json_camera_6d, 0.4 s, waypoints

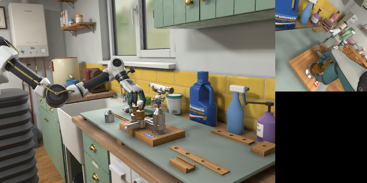R -7 74 1123, 4 98 17, 78 8 -62, 42, tips 15 18 124, 24 75 125, 6 75 125, -10 40 62, -22 40 56. Base. Camera 416, -4 -98 -18
{"arm": {"position": [-0.007, 0.074, 1.123], "rotation": [0.628, -0.160, 0.762, 0.777, 0.079, -0.624], "gripper": 0.042, "thumb": [0.015, 0.018, 0.124], "index": [0.024, 0.075, 0.125], "middle": [0.006, 0.075, 0.125], "ring": [-0.010, 0.040, 0.062], "little": [-0.022, 0.040, 0.056]}, "base": [0.000, 0.000, 0.000]}

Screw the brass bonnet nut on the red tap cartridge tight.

{"arm": {"position": [-0.007, 0.074, 1.123], "rotation": [-0.264, -0.161, 0.951, 0.964, -0.087, 0.253], "gripper": 0.043, "thumb": [0.015, 0.017, 0.124], "index": [0.024, 0.075, 0.125], "middle": [0.007, 0.076, 0.125], "ring": [-0.010, 0.040, 0.065], "little": [-0.021, 0.040, 0.059]}, "base": [0.000, 0.000, 0.000]}
